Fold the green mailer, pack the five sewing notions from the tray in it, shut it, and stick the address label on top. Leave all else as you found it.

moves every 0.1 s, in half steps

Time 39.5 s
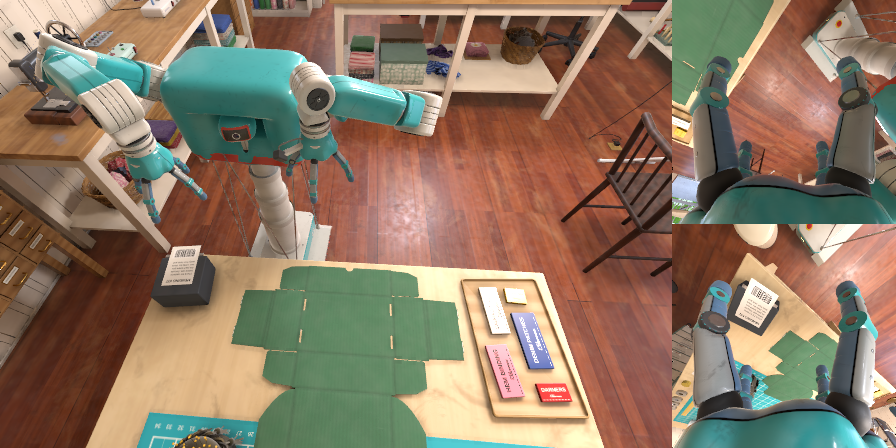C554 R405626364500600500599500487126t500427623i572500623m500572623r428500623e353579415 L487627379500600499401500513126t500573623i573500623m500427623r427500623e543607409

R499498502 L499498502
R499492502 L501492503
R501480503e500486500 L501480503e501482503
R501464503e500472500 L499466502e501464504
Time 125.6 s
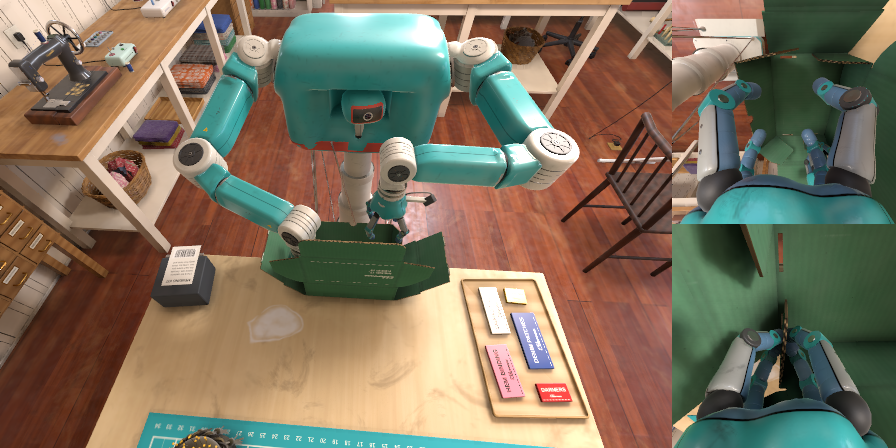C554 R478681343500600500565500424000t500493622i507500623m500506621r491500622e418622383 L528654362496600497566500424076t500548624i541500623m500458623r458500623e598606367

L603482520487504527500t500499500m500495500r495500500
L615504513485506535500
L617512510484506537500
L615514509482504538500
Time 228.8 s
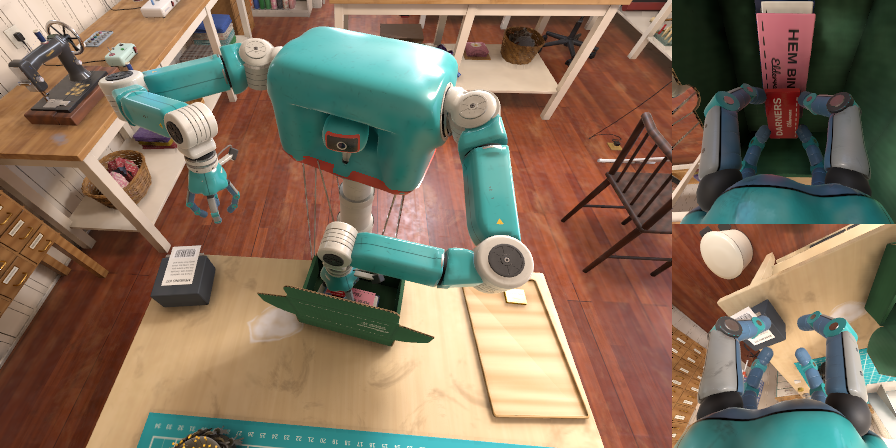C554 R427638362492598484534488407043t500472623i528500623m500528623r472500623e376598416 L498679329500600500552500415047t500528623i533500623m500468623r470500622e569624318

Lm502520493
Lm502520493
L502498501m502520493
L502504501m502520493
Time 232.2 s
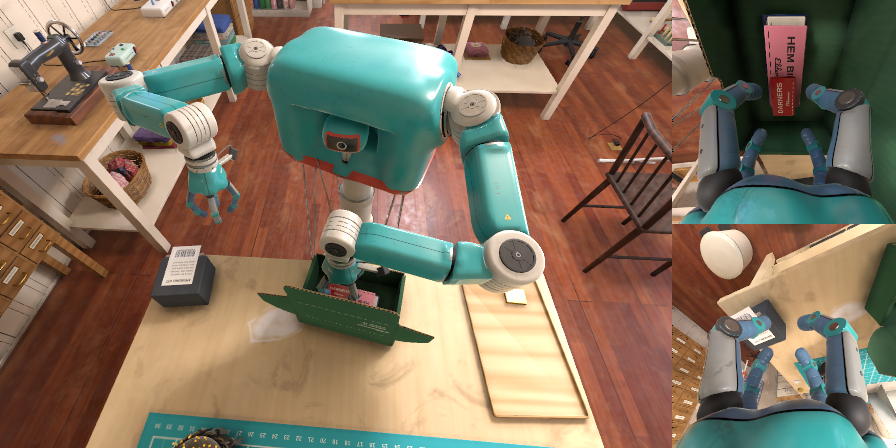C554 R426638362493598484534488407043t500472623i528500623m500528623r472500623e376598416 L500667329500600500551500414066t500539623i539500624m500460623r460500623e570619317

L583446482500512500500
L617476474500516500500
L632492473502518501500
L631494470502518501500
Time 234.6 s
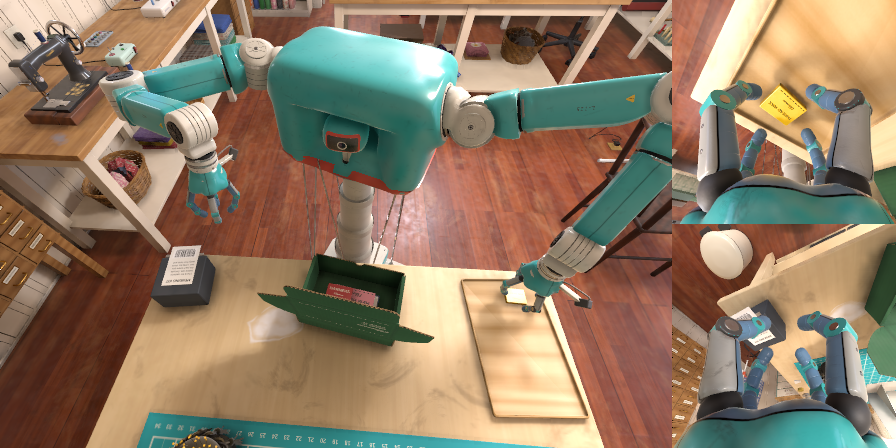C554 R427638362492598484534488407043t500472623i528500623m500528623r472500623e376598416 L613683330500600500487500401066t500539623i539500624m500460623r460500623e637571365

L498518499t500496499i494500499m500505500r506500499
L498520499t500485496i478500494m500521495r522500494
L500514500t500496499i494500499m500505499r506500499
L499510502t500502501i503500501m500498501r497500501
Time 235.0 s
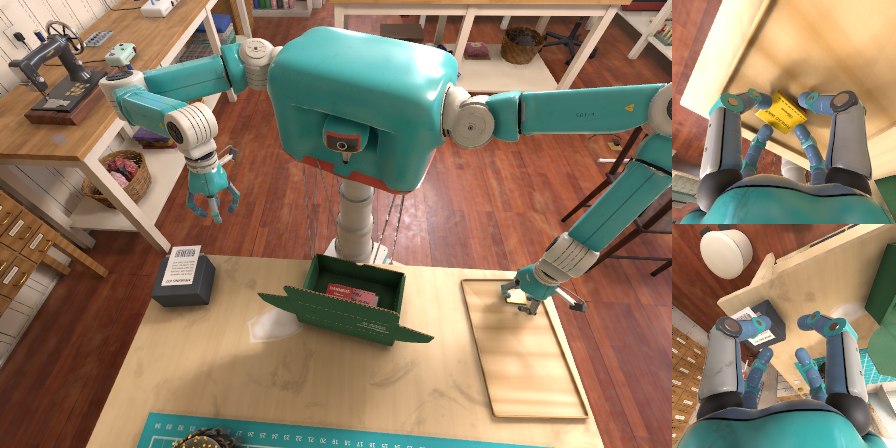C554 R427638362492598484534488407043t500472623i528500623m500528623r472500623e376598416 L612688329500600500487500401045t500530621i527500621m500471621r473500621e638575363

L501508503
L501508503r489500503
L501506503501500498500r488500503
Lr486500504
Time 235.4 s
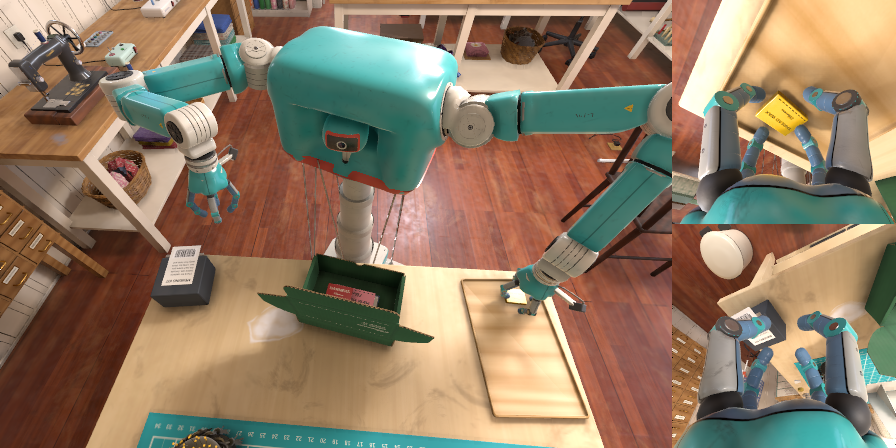C554 R426638362492598484534488407043t500472623i528500623m500528623r472500623e376598416 L612688329500600499487499401058t500536623i535500623m500464623r472500620e638576363

L499506502i501500500r484500505
L499506502r483500505
Lt500504500i504500500m500496500r478500505
L497502501i504500500r475500505
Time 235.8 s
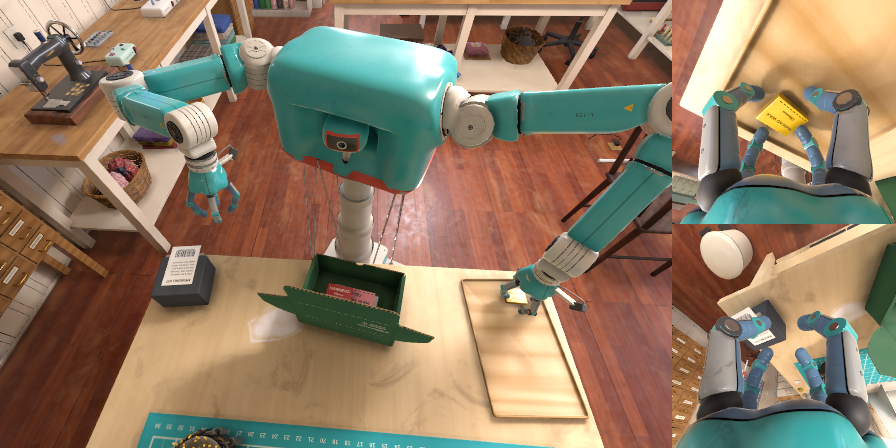C554 R426638362492598484534488407043t500472623i528500623m500528623r472500623e376598416 L612687329500600499487499401061t500538623i537500623m500463623r468500621e638576363

L496498501r473500504
L496492499r491500500
L496484499r507500499
Lr512500499
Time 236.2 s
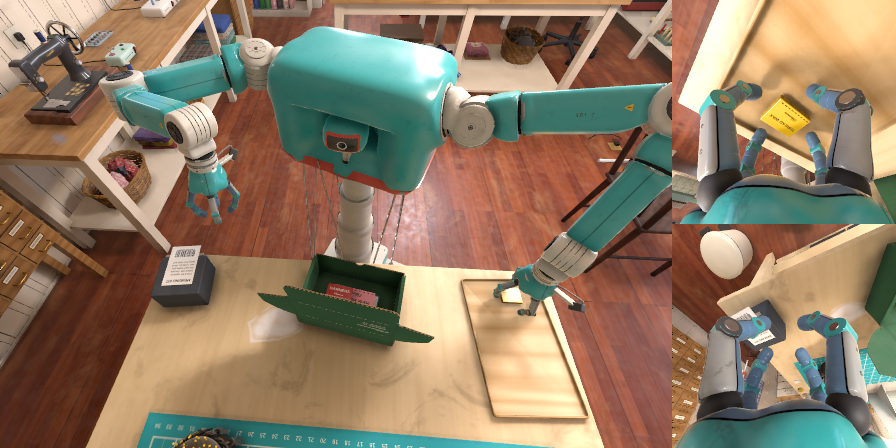C554 R427638362492598484534488407043t500472623i528500623m500528623r472500623e376598416 L611687329500600500487500401065t500540623i539500623m500461623r453500624e638575363

L499494502r509500499
L500496500502498501500r505500499
hold
L502496501500500500500
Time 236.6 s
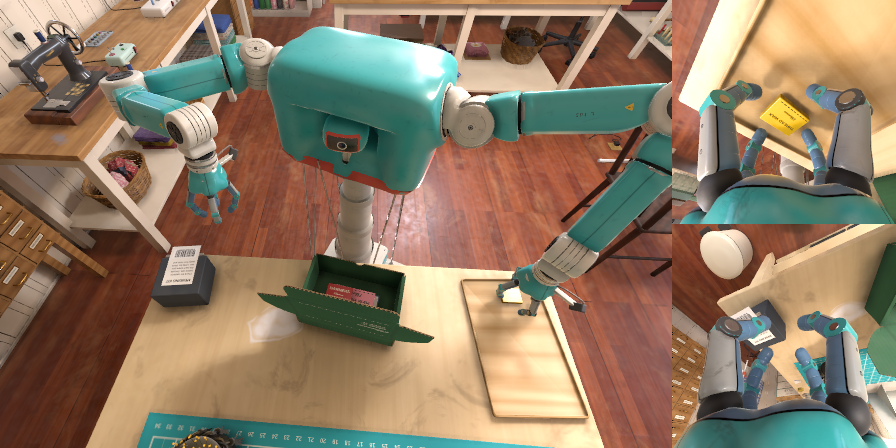C554 R427638362492598484534488407043t500472623i528500623m500528623r472500623e376598416 L611686329500600501488501401066t500540623i539500623m500460623r460500623e638575363

L501498503
hold
hold
L499504502
L499512502
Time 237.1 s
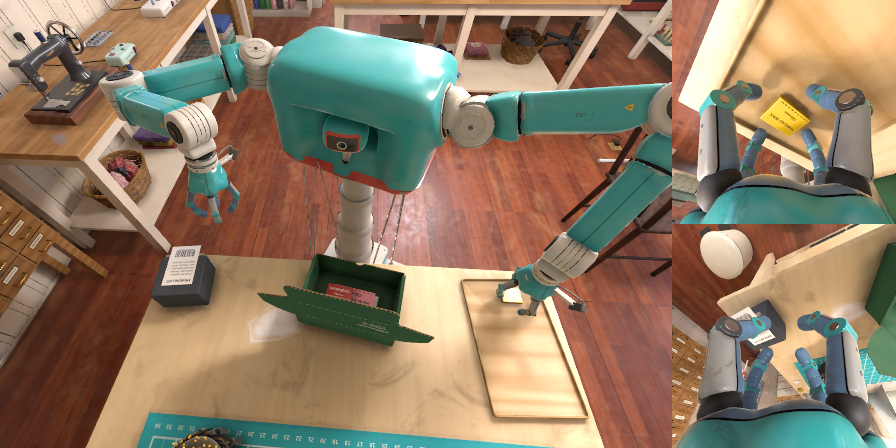C554 R427638362492598484534488407043t500472623i528500623m500528623r472500623e376598416 L611687329500600500488500401066t500540623i539500623m500460623r460500623e638576363

L502516501
L502512501
L500506500
hold
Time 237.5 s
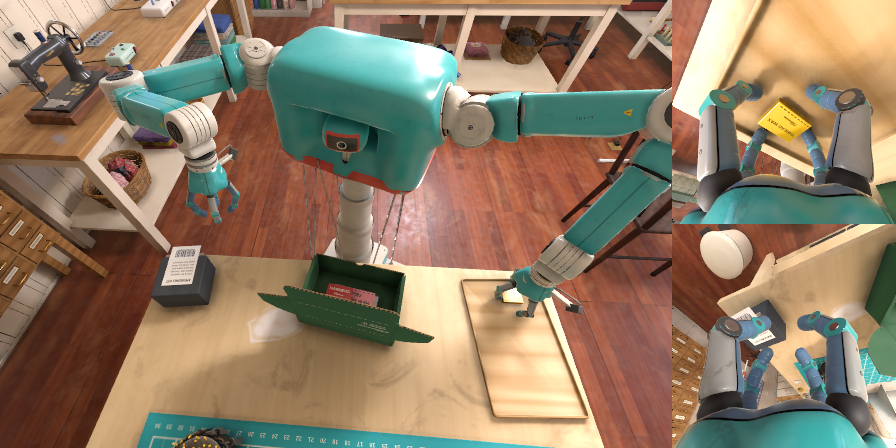C554 R426638362492598484534488407043t500472623i528500623m500528623r472500623e376598416 L612689329501600500488500401066t500540623i539500623m500460623r460500623e638578362

hold
Lt500496500i496500500m500504500r504500500
Lt500495500m500505500r505500500
Li495500500
Lt500495500m500505500r505500500
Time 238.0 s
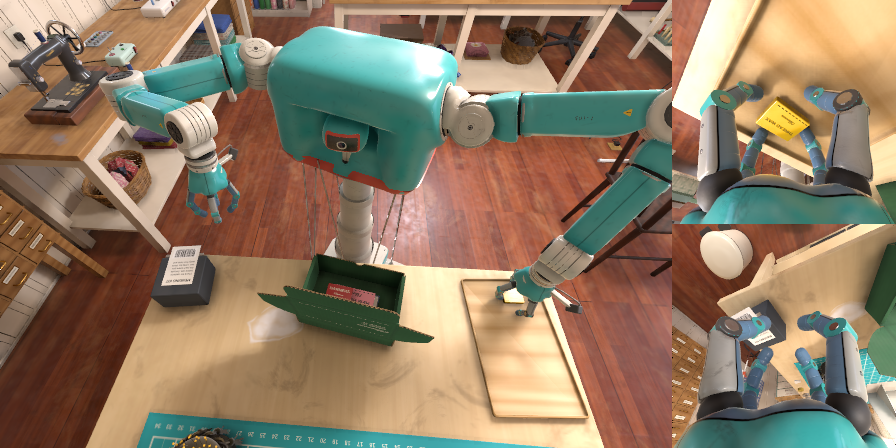C554 R426638362492598484534488407043t500472623i528500623m500528623r472500623e376598416 L611689329501600500488500401061t500537623i538500623m500462623r463500623e638578362

Lt500495500i496500500m500505500r505500500
Lt500495500i496500500m500505500r505500500
Lt500495500i496500500m500505500r505500500
L501504503t500495500i496500500m500505500r505500500
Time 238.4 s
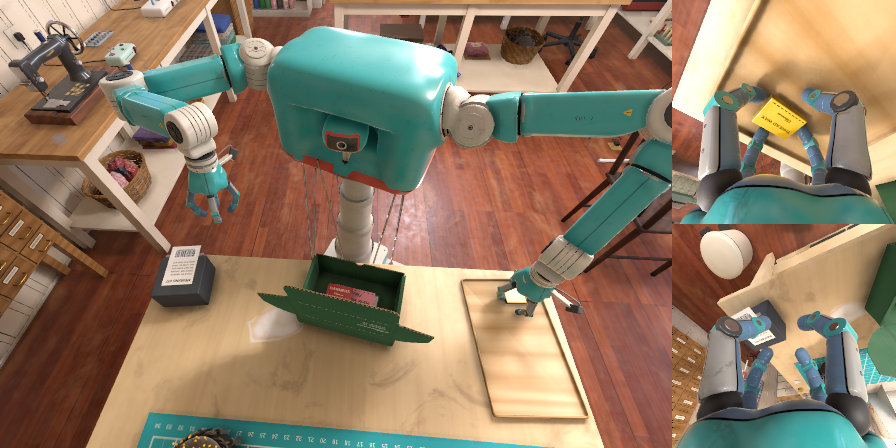C554 R426638362492598484534488407043t500472623i528500623m500528623r472500623e376598416 L611689329501600500488500401055t500533623i534500623m500465623r468500623e638578362

Lt500495500i496500500m500505500r505500500
Lt500494500i496500500m500505500r505500500
Li499500500m500505500r500500501
Lt500494500i501500500m500501500r499500500
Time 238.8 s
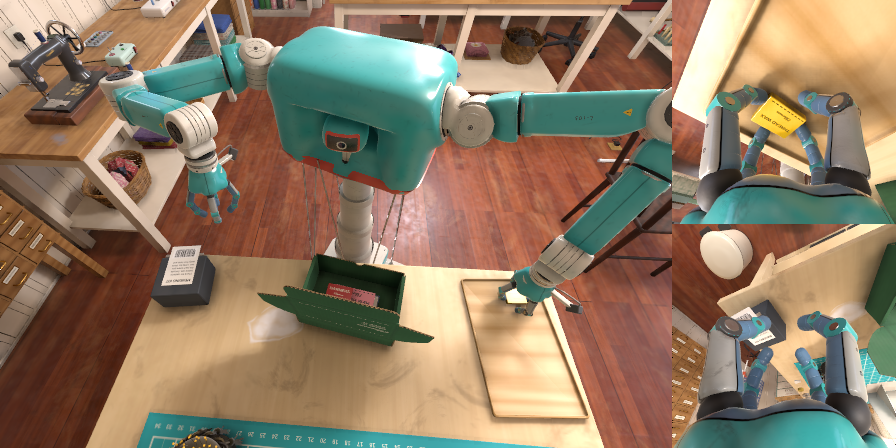C554 R426638362492598484534488407043t500472623i528500623m500528623r472500623e376598416 L611689329500600500488500401049t500529624i532500623m500467623r471500623e638578362

Lt500494500
Lt500494500
Lt500494500
Lt500493499
Lt500493499
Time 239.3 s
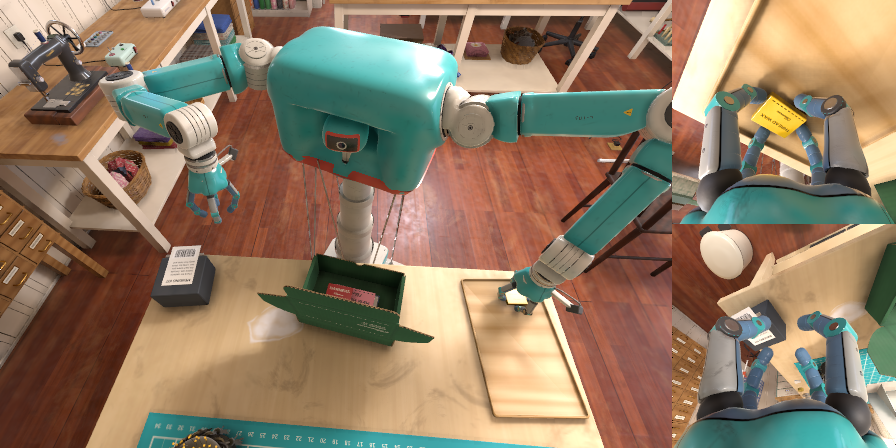C554 R426638362492598484534488407043t500472623i528500623m500528623r472500623e376598416 L611689328500600499488499401043t500523624i533500623m500467623r470500623e638577362

Lt500493499
Lt500495500
hold
Lt500496498i493500499m500508498r508500498
Lt500491495i485500496m500516495r516500495
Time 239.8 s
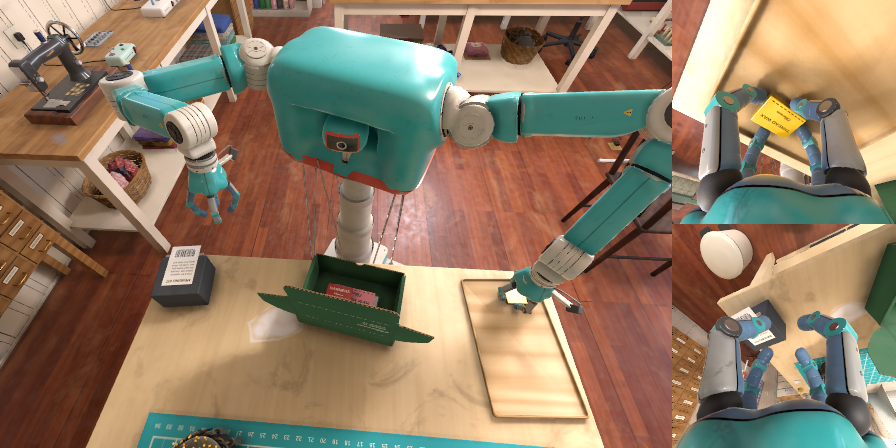C554 R426638362492598484534488407043t500472623i528500623m500528623r472500623e376598416 L611689329500600500488500401038t500518623i533500623m500467623r470500623e638578362

Lt500487493i480500493m500522492r521500492
Lt500488494r519500493
L499498502
L499476502i482500494m500520493
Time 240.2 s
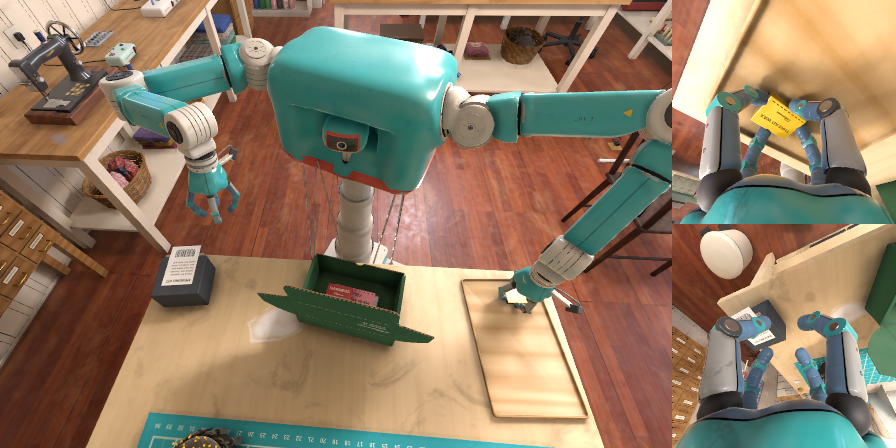C554 R427638362492598484534488407043t500472623i528500623m500528623r472500623e376598416 L611689329500600500488500401035t500517622i531500622m500469622r473500622e638578362

L494448498
L464432489500502500500
L429432480500504500500
L407440470500506500500
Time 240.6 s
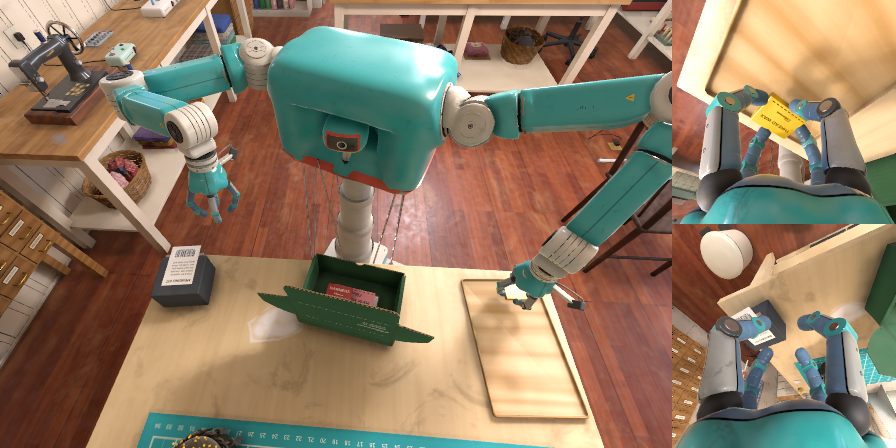C554 R427638362492598484534488407043t500472623i528500623m500528623r472500623e376598416 L604677327500600500487500401035t500517622i531500622m500469622r473500622e637572364

L395448467500506500500
L391450468502506501500
L391450468502506501500
L389454471499506502500e474566429
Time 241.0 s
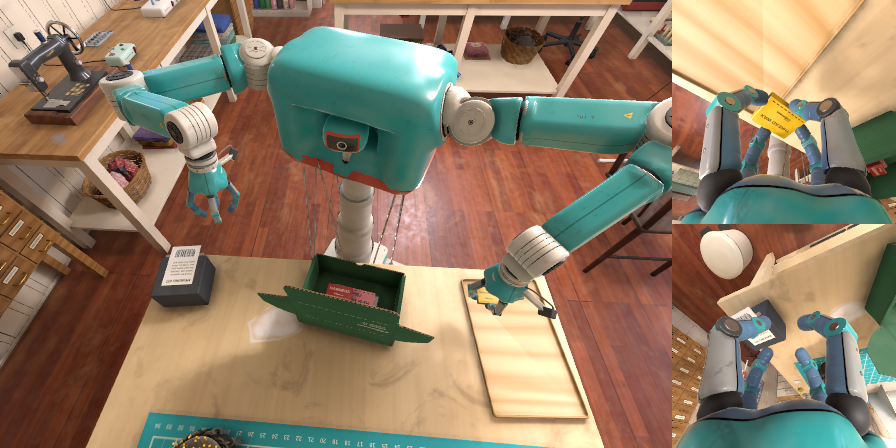C554 R427638362492598484534488407043t500472623i528500623m500528623r472500623e376598416 L581667319500600501482501402035t500517622i531500622m500469622r473500623e636584354

L387460479500504500500e460566420
L385470491500504500500e444566417
L387482506500504500500
L387490519500504500500
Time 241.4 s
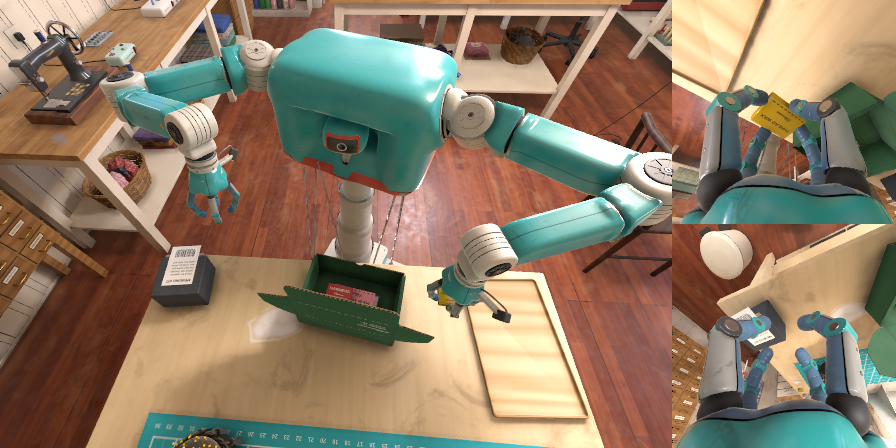C554 R427639362493598484534488407043t500472623i528500623m500528623r472500623e376599416 L556661317500600500480500402035t500517622i531500622m500469622r472500623e625598337

L389496526500504500500
L390500530498504499500
L390500528498504499500
L399510527
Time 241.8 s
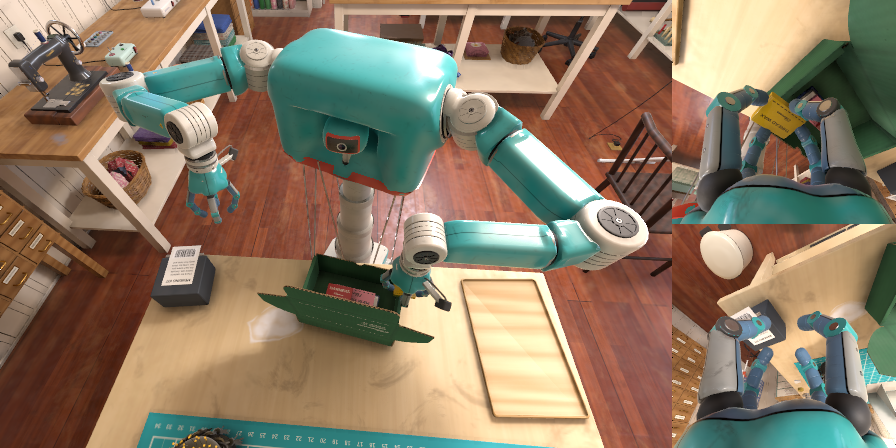C554 R427638362492598484534488407043t500472623i528500623m500528623r472500623e376599416 L532661322500600500477500403035t500517622i531500622m500469622r472500623e603609322

L413524523499502502500
L442544517499502502500
L470558509
L487566507
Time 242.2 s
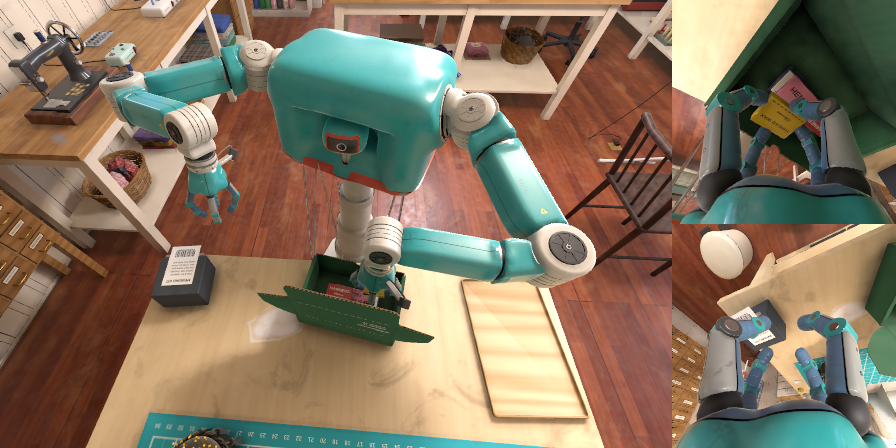C554 R426638362492598484534488407043t500472623i528500623m500528623r472500623e376599416 L518671325500600500476500403034t500517622i531500622m500469622r472500623e589618319

L492562506
L495538503i482499494r518499492
L499510502i482499494r518499492
Li482499494r518499492
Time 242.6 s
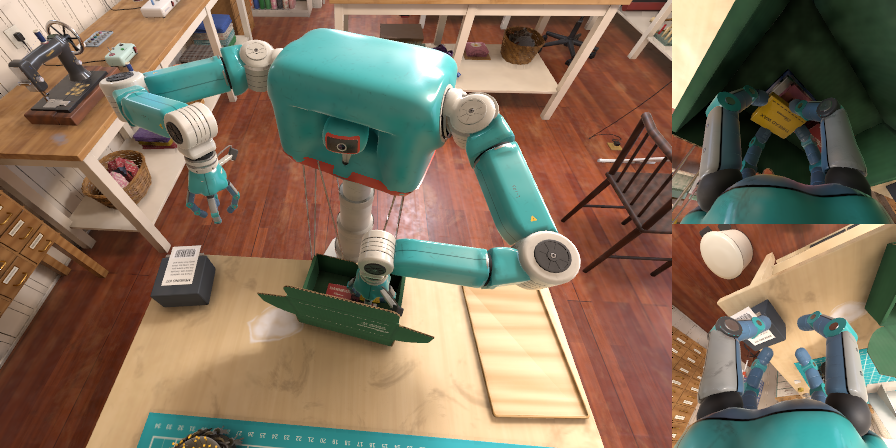C554 R426639362492598484534488407043t500472623i528500623m500528623r472500623e376599416 L516680326499600500476500403034t500517622i531500622m500469622r473500622e588623320

Lt500489495i482499494r518499493
Li482499494r518499493
L500500500i482499494r518499493
L500506500i482499494r518499493
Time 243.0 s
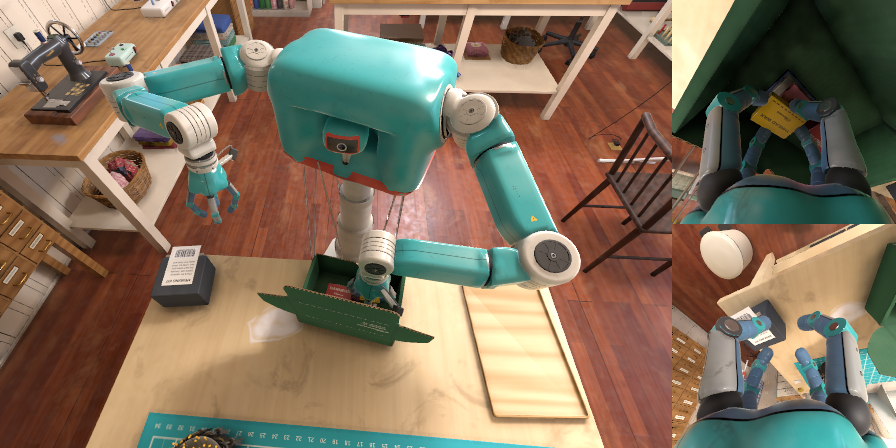C554 R427638362492598484534488407043t500472623i528500623m500528623r472500623e376599416 L517680326499600500476500403035t500517622i531500622m500469622r473500622e588623320

L501508503i482499494r518499493
L501506503i482499494r518499493
L501506503i482499494r518499493
L499508502i482498494r518499493
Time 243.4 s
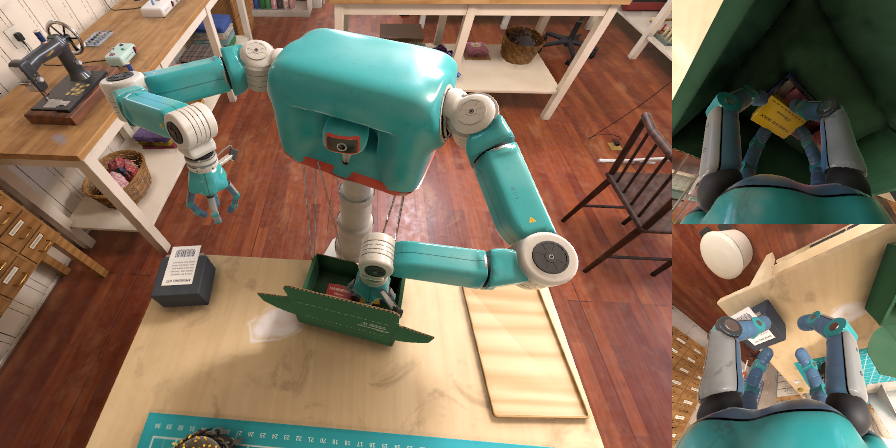C554 R427638362492598484534488407043t500472623i528500623m500528623r472500623e376599416 L517683326499600500476500403035t500517622i531500622m500469622r473500622e588625320

L500508500i482498494r518498493
L501496503i482498494m501520493r518498493
R500498500 Li482498494m501520493r518498493
L500498500i482498494m501520493r518498493
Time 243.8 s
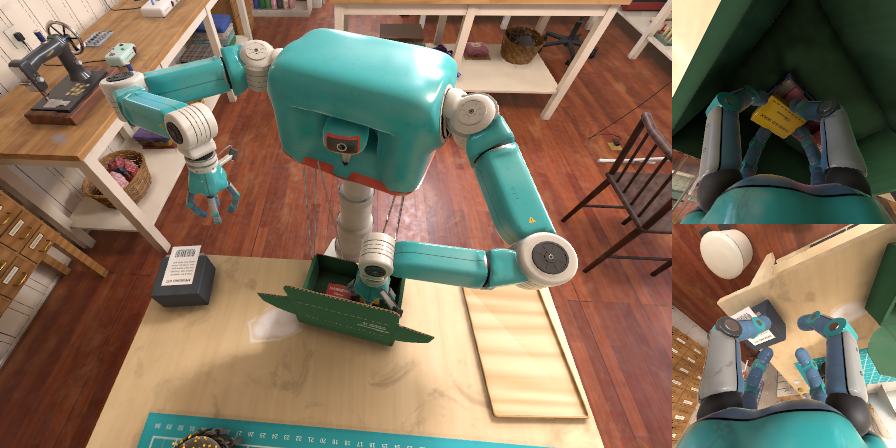C554 R426639362492598484534488407043t500472623i528500623m500528623r472500623e376599416 L517683326499600500476500403034t500517622i531500622m500469622r473500622e588625320

Li482498494m501520493r518498493
Li482498494m501520493r518498493
Li482498494m501520493r518498493
Lt500493497i488499497m500513496r512499496
Lt500498499i497500499m500503499r503500499
Lt500501500i501500500m500499500r499500500
Lt500503500i502500500m500498500r498500500
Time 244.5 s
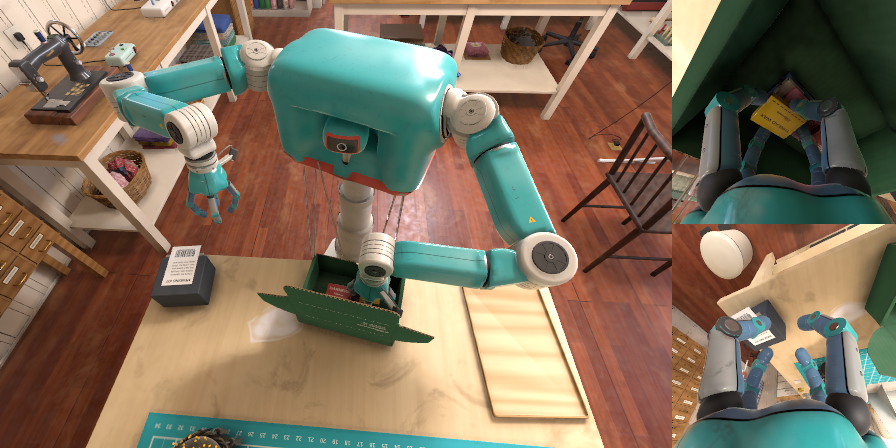C554 R427639362492598484534488407043t500472623i528500623m500528623r472500623e376599416 L517683326499600500476500403037t500518622i532500622m500467622r471500623e588625320

Lt500504500i503500500m500497500r497500500
Lt500508500i505500500m500495500r495500500
Lt500518500i509500500m500491500r489500500
Lt500520501i507500501m500494501r488500501
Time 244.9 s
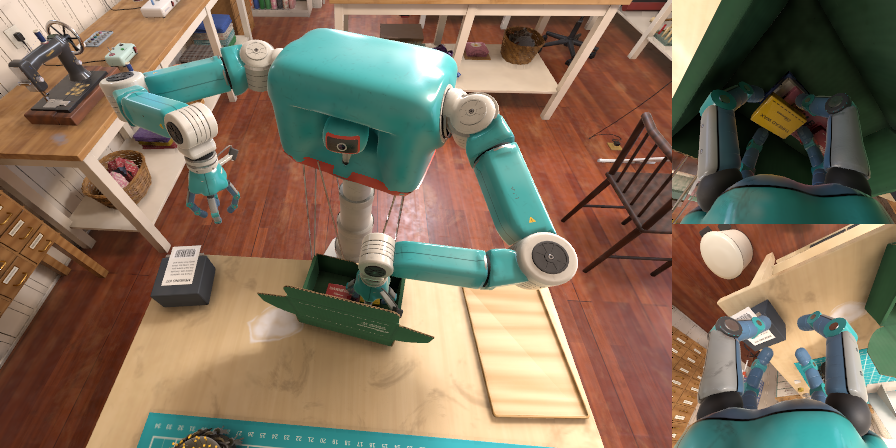C554 R427639362492598484534488407043t500472623i528500623m500528623r472500623e376599416 L517683326499600500476500403055t500530622i538500622m500461623r465500622e588625320

Lt500518500i502500501m500498501r488500501
Lt500506500i498500500m500503500r491500500
Lt500498500i495500500m500505500r492500500
Lt500495501r494500501
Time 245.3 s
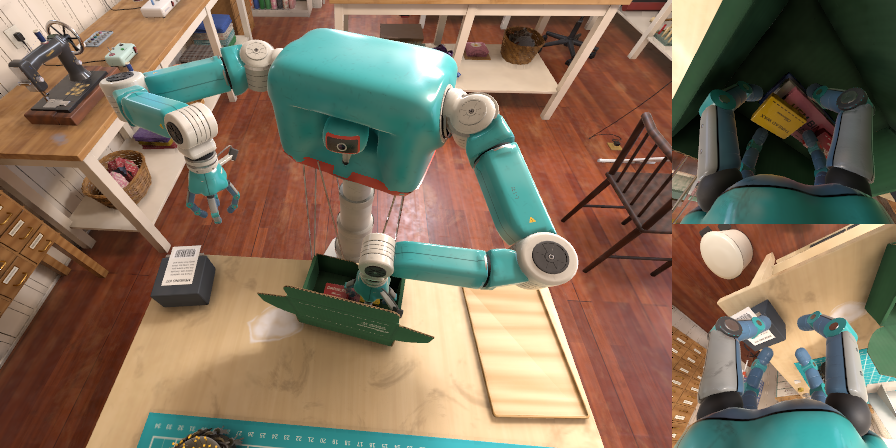C554 R427639362492598484534488407043t500472623i528500623m500528623r472500623e376599416 L517683326499600500476500403063t500539623i538500623m500463623r457500622e588625320

Lm500502500
Lt500498500i499500500r498500501
Lr500500501
hold
Lr502500500
Lr502500500
Lr503500500
hold
L502490501r504500500
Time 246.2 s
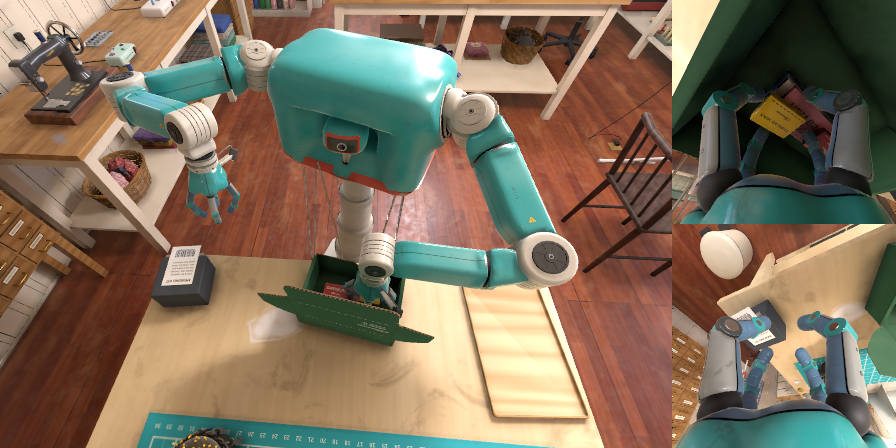C554 R426639362492598484534488407043t500472623i528500623m500528623r472500623e376599416 L517683326499600500476500403059t500536623i536500623m500464623r457500623e588625320

L502464501
L500438500r504500500
L500428500r504500500
L501428503r504500500
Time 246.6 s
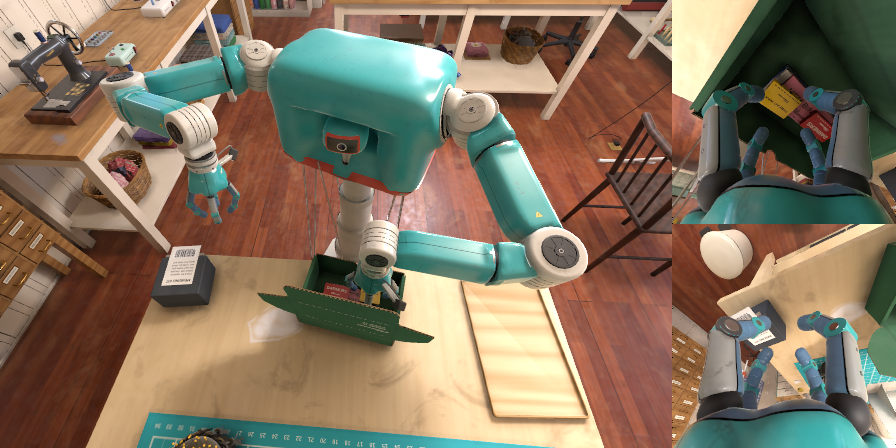C554 R426639362492598484534488407043t500472623i528500623m500528623r472500623e376599416 L517672326499600500476500403059t500536623i536500623m500464623r461500623e588619319

L502424501501502498500
L502418501501506498500
L506410502500512500500
L510404503500518500500
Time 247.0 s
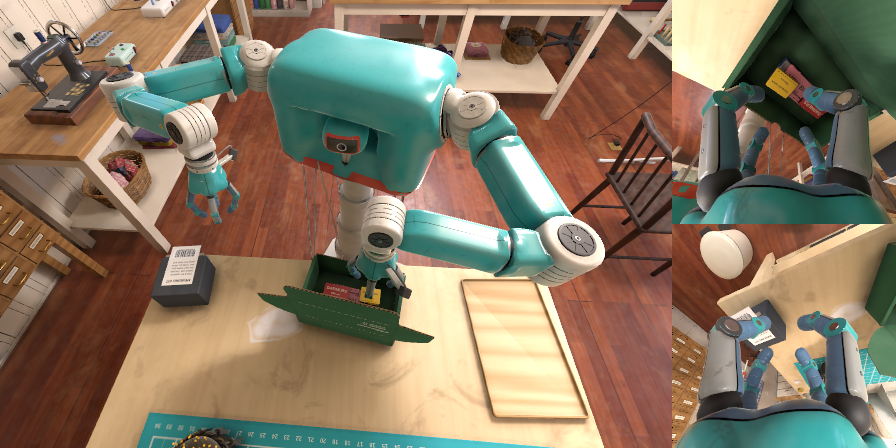C554 R426639362492598484534488407043t500472623i528500623m500528623r472500623e376599416 L517653326499600500470500405059t500536623i536500623m500464623r464500623e588610317

L510402501501522498500e501434496
L510412501501520498500
Re501500498 L506448502e504454501
hold
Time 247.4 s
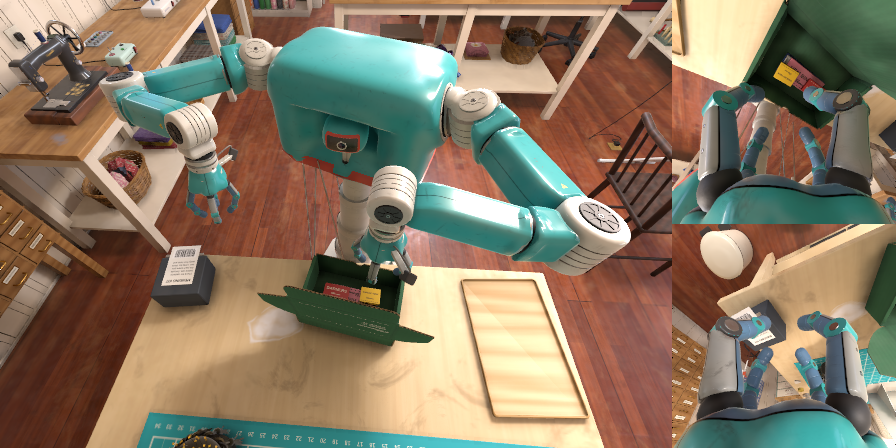C554 R426639362492598484534488407043t500472623i528500623m500528623r472500623e376599416 L519639326500600500460500408059t500536623i536500623m500464623r464500623e589598317

hold
hold
hold
hold
B497500507
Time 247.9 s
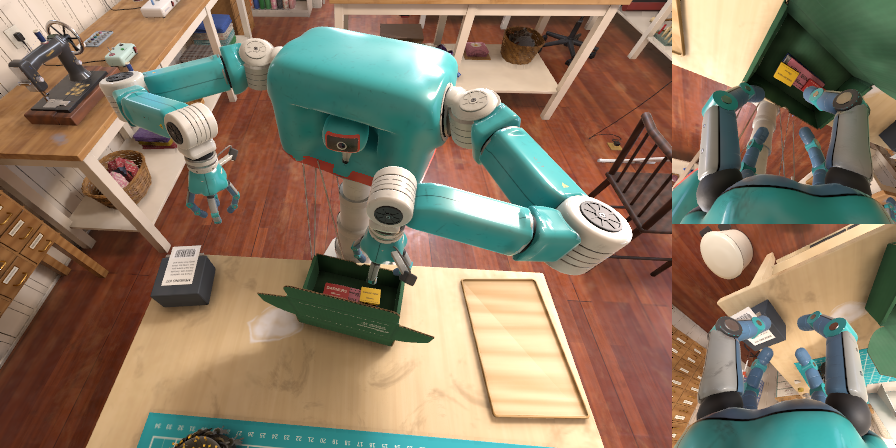C554 R426639362492598484534488407043t500472623i528500623m500528623r472500623e376599416 L519639326500600500460500408059t500536623i536500623m500464623r464500623e589598317

B490500522
B482500540
R506494506 L506494508 B476500553
B474502560
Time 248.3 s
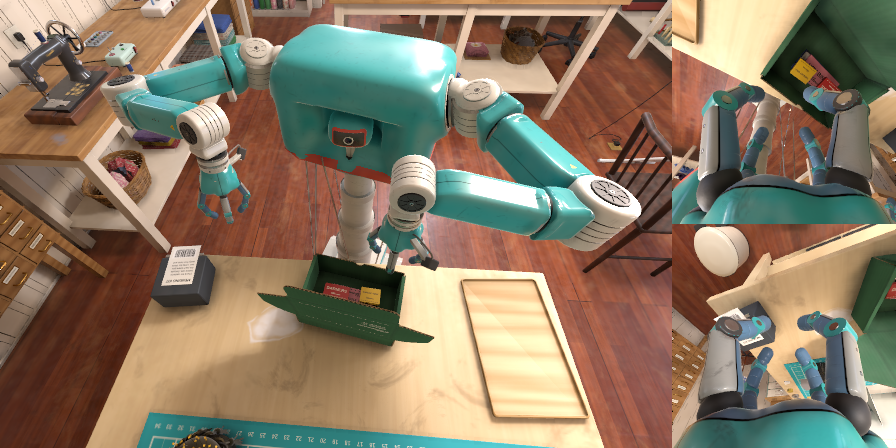C554 R435638362494598484542488410043t500472623i528500623m500528623r472500623e379599411 L530639334500600500468500405059t500536623i536500623m500464623r464500623e600598331

L502498501 B476503560
B482504556
B490505541
L499498497
